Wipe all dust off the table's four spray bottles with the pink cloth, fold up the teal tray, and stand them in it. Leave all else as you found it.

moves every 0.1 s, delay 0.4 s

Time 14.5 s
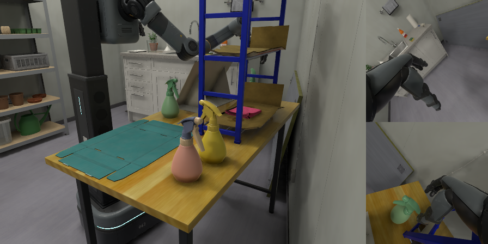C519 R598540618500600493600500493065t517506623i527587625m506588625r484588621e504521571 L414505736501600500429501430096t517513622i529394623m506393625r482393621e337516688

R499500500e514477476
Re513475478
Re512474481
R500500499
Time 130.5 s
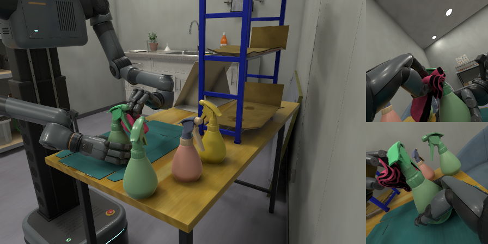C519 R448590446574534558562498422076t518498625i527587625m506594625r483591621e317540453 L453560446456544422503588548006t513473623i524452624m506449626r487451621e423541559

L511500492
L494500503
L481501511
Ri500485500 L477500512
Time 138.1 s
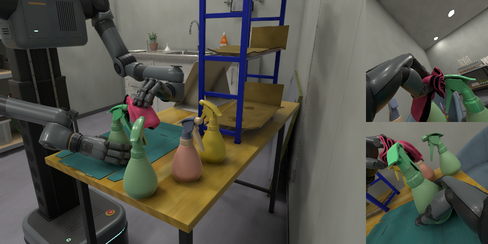C519 R448590446574534558562498422075t517498624i527586625m506594625r483591621e316540454 L463550438455543422503588547006t512473623i524452624m506449626r487451621e431537551

Ri501484500m499482498r499494500 L511502490
Ri501484500m499482498r499494500 L521502486
Ri501484500m499482498r499494500 L520501487
Ri501484500m499483498r499494500 L504501496
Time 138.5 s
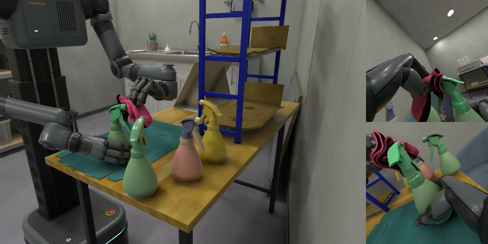C519 R448589446574534558562497422075t516499624i527587625m506594625r483592621e316540453 L457550442456543421503588547006t512473623i524452624m506449626r487451621e426540556

Ri501484500m499482498r499493500 L487500506
Ri501484500m499483498r499493500 L479500512
Ri501484500m499483498r499493500 L479501510
Rt499530501i501484500m499482498r499493500 L494503500
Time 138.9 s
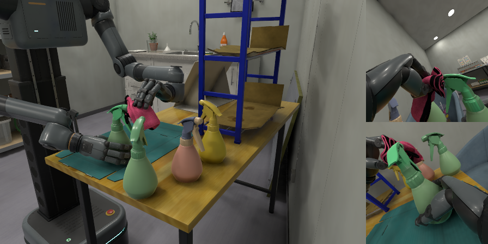C519 R448590446574534558562498422075t517498624i527587625m506594625r483592621e316540454 L463551438455543422503588547006t512473623i524452624m506449626r487451621e431537550

Ri501484500m499482498r499493500 L511502490
Ri501484500m499482498r499493500 L521501486
Ri501484500m499482498r499493500 L519501487
Ri501484500m499483498r499493500 L503501496
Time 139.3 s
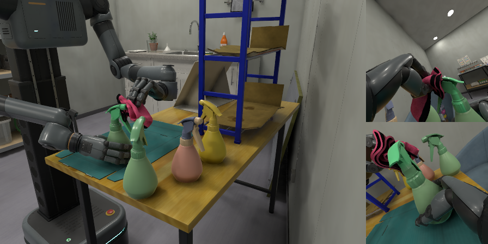C519 R448589445574534558562497422075t516499624i527587625m506594625r483592621e316540452 L457550442456543421503588547006t512473623i524452624m506449626r487451621e425540555

Ri501484500m499483498r499493500 L487500506
Ri501484500m499483499r499493500 L479500512
Ri501484500m499483499r499493500 L480501510
Ri501484500m499482498r499493501 L493503500
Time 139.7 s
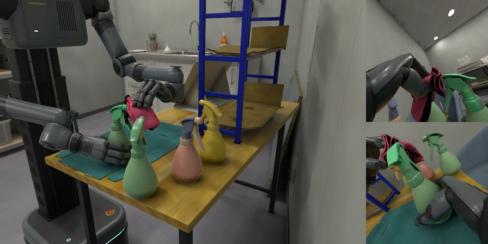C519 R448590446574534558562498422075t517499624i527587625m506594625r483591621e316540453 L463551437455543422503588547006t512473623i524452624m506449626r487451621e431537550

Ri501484500m499482498r499493501 L511502490
Ri501484500m499482498r499493500 L520501486
Ri501484500m499483498r499494500 L519501487
Ri501484500m499483498r499494500 L504501496
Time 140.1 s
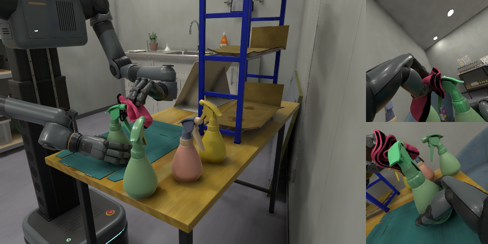C519 R448589445574534558562497422075t517499624i527587625m506594625r483592621e316540452 L457551441456543421503588547006t512473623i524452624m506449626r487451621e425540555

Ri501484500m499483498r499494500 L488500506
Ri501484500m499483498r499494500 L479501511
Ri501484500m499483498r499494500 L478501511
Ri501484500m499483498r499493500 L484502505
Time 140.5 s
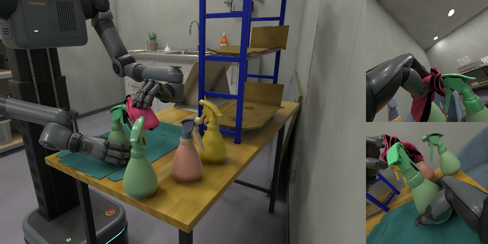C519 R448590446574534558563498422075t517498624i527586625m506594625r483591621e316540454 L463551437455543422503588547006t512473623i524452624m506449626r487451621e430537549

Ri501484500m499483498r499493500 L492503500
Ri501484500m499483498r499494500
Ri501484500m499483498r499494500
Ri501484500m499483498r499494500
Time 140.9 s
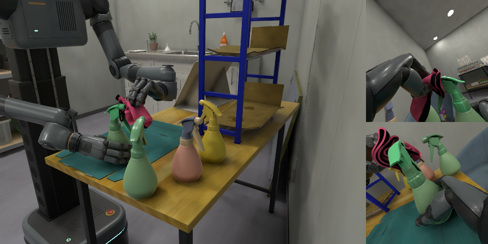C519 R448589445574534558562497422075t516498624i527586625m506594625r483591621e316540452 L455551442456543421503588547006t512473623i524452624m506449626r487451621e423541556

Ri501484500m499483498r499494500
Ri501484500m499483498r499494500 L500502497
Ri501484500m499483498r499494500 L508501495e513495498
Ri501484500m499483498r499494500 L518499493501501500500e524490496
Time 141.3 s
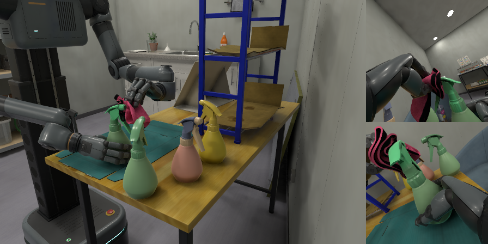C519 R448589445574534558562497422075t517498624i527586625m506594625r483591621e316540452 L455551442456543421503588547006t512473623i524452624m506449626r487451621e423541556

Ri501484500m499483498r499494500 L525499491e525488490
Ri501484500m499483498r499493500 L524498491
Ri501484500m499483499r499493500 L520496497
Ri501484500m499483499r499493500 L514494506
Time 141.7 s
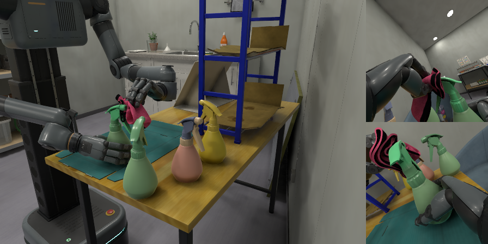C519 R448589445574534558562498422075t517499624i527587625m506594625r483591621e316540453 L457551441455543422503588547006t512473623i524452624m506449626r487451621e425540556

Ri501484500m499483498r499493500 L506492518
Ri501484500m499483498r499493500 L498490526
Ri501484500m499483498r499493500 L491490529
Ri501484500m499483498r499493500 L487491527
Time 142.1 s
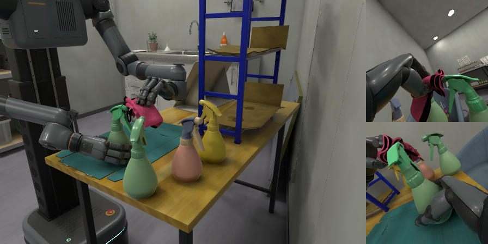C519 R448590446574535558562498422075t517498624i527586625m506593625r483591621e317540454 L466549439455544422503588548006t512473623i524452624m506449626r487451621e434536551

Ri501484500m499483498r499493500 L491495517
Ri501484500m499483498r498493500
Ri501484500m499483498r498493501
Ri501484500m499483498r498493501
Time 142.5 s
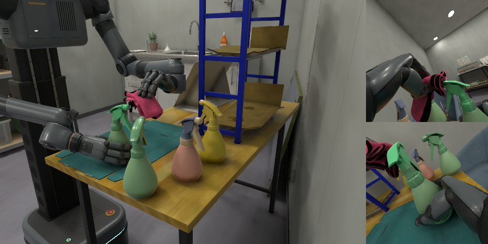C519 R448590446574535558562498422075t517498624i527586625m506593625r483591621e317540454 L464545450455544422503588548006t512473623i524452624m506449626r487451621e431538561

Ri501484500m499483498r498493500
Ri501484500m499483498r498494500
Ri501484500m499483498r498494500
Ri501484500m499483498r498494500 L501501499
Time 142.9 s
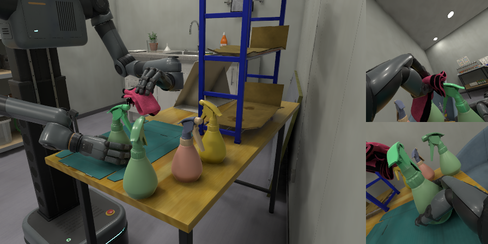C519 R448590446574535558563498422075t517498624i527586625m506593625r483591621e317540454 L462544453455544422503588548006t512473623i524452624m506449626r487451621e428539565

Ri501484500m499483498r498494500
Ri501484500m499483498r498494500
Ri501484500m499483498r498493500
Ri501484500m499483498r498493500
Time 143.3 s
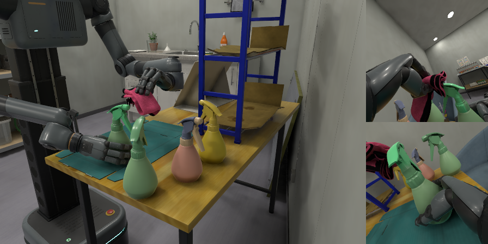C519 R448590446574535558563498422075t517498624i527586625m506593625r483591621e317540454 L463544453455544422503588548006t512473623i524452624m506449626r487451621e428539565

Ri501484500m499483498r498493500
R500500500500500500500i501484500m499483498r498493500
Ri501484500m499483498r498493500
Ri501484500m499483498r498493500
Ri501484500m499483498r498493500
R500500500500500500500i501484500m499483498r498493500
Ri501484500m499483498r498493500
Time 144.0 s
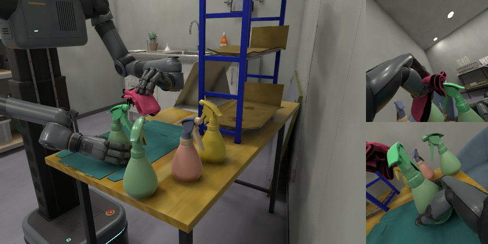C519 R448590446573535558563498422075t517498624i527586625m506593625r483591621e316541455 L463544453455544422503588548006t512473623i524452624m506449626r487451621e428539565

Ri501484500m499483498r498493500
Ri501484500m499483498r498493501
Rt499523502i501488500m499487499r499495500 L500500500501500500500
Rt500508501i500496500m500496500r500498500 L501501504508499501500
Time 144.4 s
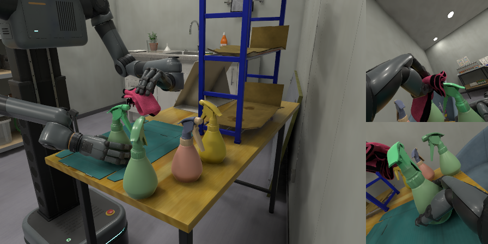C519 R448590446573535558562498422075t516498624i527586625m506593625r483591621e316541456 L463544453455544422503588548006t512473623i524452624m506449626r487451621e428539565

Rt500499500i500501500m500501500r500501500 L502501508516497502500
R500501501i500501500m500501500 L504501514524496504500
R500502503501499499500t500499500i500501500m500502500r500502500 L506502518531495506500
Ri500501500m500502500r500502500 L509502523534495508500
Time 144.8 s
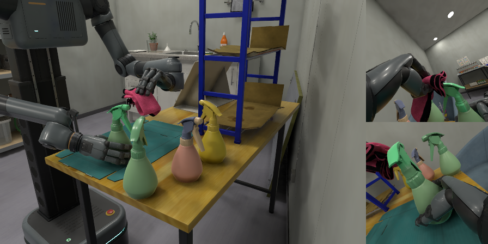C519 R448590446573535558563498422075t516498624i527586625m506593625r483591621e316541455 L463544453455544423503588548006t512473623i524452624m506449626r487451621e429539565

Rt500496499i501506500m500506500r499506500 L513501527534496510500
Rt499488496i501515500m500511500r499511500 L517500532535498513500
Rt500483492i502522495m500514497r499515497 L519500534534498515500
Ri502522493r499513497 L517500529528498513500
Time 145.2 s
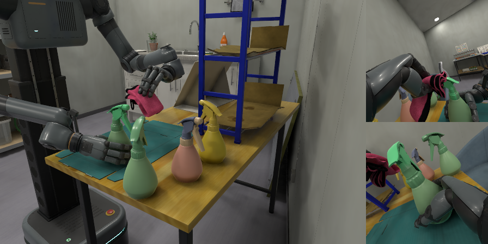C519 R448590446573535559563498422082t517494624i528590625m506596625r483594621e317540452 L465546460455569443494561579006t512473623i524453624m506449626r487451621e438531580

Rt500495497i502516493 L512499521520499509500
Rt500502501i500502499 L506499511511500505500
Rt500503502i499494502
R497498498i499493503
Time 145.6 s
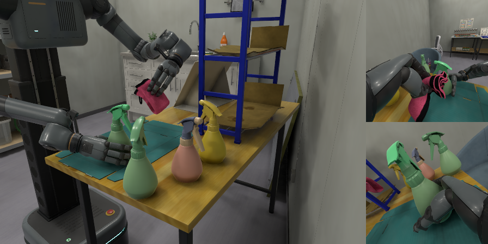C519 R448590446573534559563498422096t517481619i529609622m506609624r482607620e317540452 L471547475442578478483514598005t511473623i523453624m506450626r487451621e450520585

R493497495
R488496490
R484495487i500499500
R479491483
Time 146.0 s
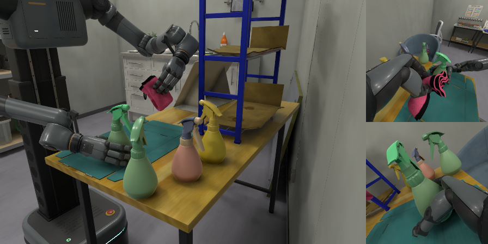C519 R448590446573534559563498423096t517481618i530613620m506612622r481612618e316540452 L473547480437577489482500598005t511473623i523453624m506450626r487451621e452517584

R477486482
R479481484
R483478486
R490485492
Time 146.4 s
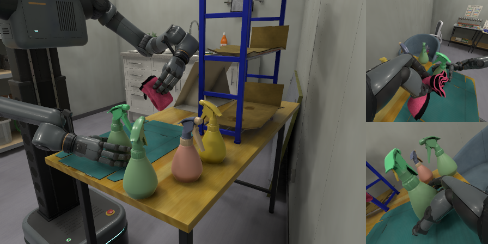C519 R443588441573534559563498422096t517482619i530611620m506612622r481612618e310535445 L473547480437577489482500598005t511473623i523453624m506450626r487451621e452517584

hold
hold
hold
hold
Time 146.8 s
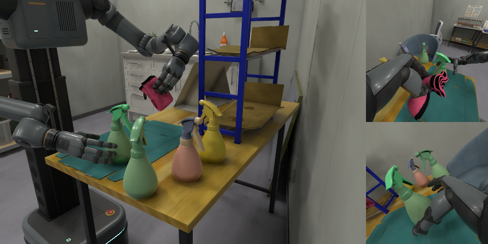C519 R434580435573535559563498422096t517482619i530611620m506612622r481612618e302530442 L473547480437577489482500598005t511473623i523453624m506450626r487451621e452517584

hold
L499500501
L499500501
L499500500
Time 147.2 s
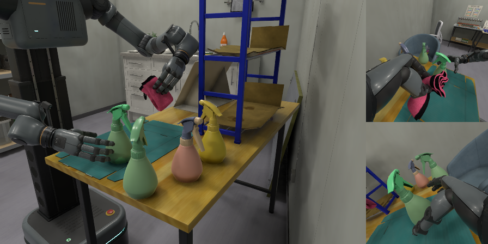C519 R434580435573534559563498423096t517482619i530611620m506612622r481612618e302530441 L473547480437577489482500598005t511473623i523453624m506450626r487451621e452517584

hold
hold
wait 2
Le495508496
Le487518489
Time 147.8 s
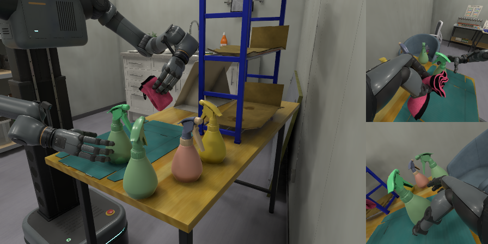C519 R434580435573534559563498422096t517482619i530611620m506612622r481612618e302530441 L473547480437577489482500598005t511473623i523453624m506450626r487451621e452517584

Le482524483
R499500500 L499500500e481524480
Le480523478
Le481520476
Le481518473
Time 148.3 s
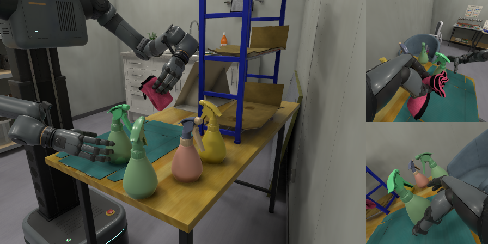C519 R434580435573534559563498422096t517482619i530611620m506612622r481612618e302530441 L473547480437577488482500598005t511473623i523453624m506450626r487451621e448524580

Le486512479
hold
L500500500
hold
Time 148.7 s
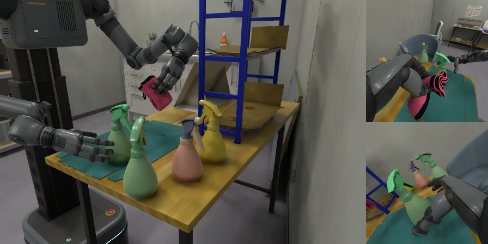C519 R434580435573534559563498422096t517482619i530611620m506612622r481612618e302530441 L473547480437577488482500598005t511473623i523453624m506450626r487451621e441531573

hold
hold
R500489495498497501500t500501501i500501500m500499501r500498501
R501476490495493503500t500506503i499495503m500493502r501492503
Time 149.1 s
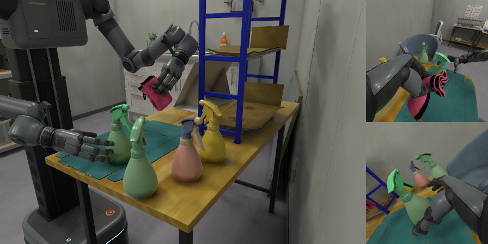C519 R434580435573534559563498422096t517482619i530611620m506612622r481612618e302530441 L473547480437577489482500598005t511473623i523453624m506450626r487451621e437534568

R501461485492488505500t500511505i499490505m500488503r501487502
R501452482490484507500t500512504i499488504m500488502r501488501
R502447480489483508500t500510502i499489502m500490501r501489500e504457451
R503447479489483508500t500510501i499491500m500489500r501488500e508456456
